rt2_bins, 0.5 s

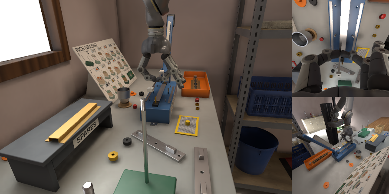R 521 -299 130, 1 1 -100, -99 14 0, 0, tips 0 -13 158, 30 106 172, 0 10 160, -30 101 174. Base. Camera 482 397 356, 11 -91 -39, -99 -11 -4

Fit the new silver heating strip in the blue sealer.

0 116 115 111 128 128 128 255 128 128 128 128 128 128 128 128 128 128 128 128 128 128 128
